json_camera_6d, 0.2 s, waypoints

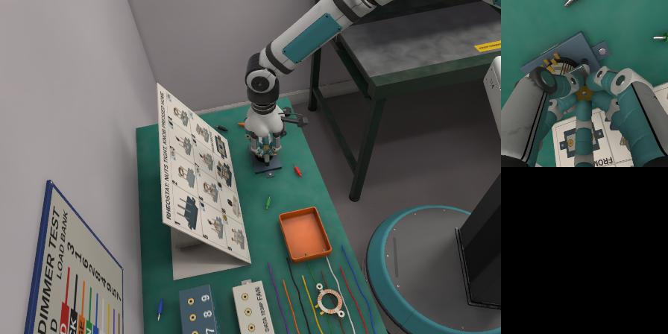R 43 -55 1052, 7 62 78, -94 30 -15, 14, tips 0 -15 146, 15 -4 147, 9 12 146, -10 12 147, -15 -4 146. Camera 884, -7 -62 -78
{"arm": {"position": [0.043, -0.055, 1.052], "rotation": [0.325, 0.730, -0.602, -0.943, 0.297, -0.149], "gripper": 0.014, "thumb": [0.000, -0.015, 0.146], "index": [0.015, -0.004, 0.147], "middle": [0.009, 0.012, 0.146], "ring": [-0.010, 0.012, 0.147], "little": [-0.015, -0.004, 0.146]}}

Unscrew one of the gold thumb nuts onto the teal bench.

{"arm": {"position": [0.043, -0.055, 1.052], "rotation": [0.920, 0.263, -0.290, -0.385, 0.742, -0.548], "gripper": 0.000, "thumb": [0.000, -0.004, 0.141], "index": [-0.002, -0.001, 0.137], "middle": [0.001, 0.000, 0.138], "ring": [0.002, 0.000, 0.137], "little": [-0.002, -0.001, 0.139]}}
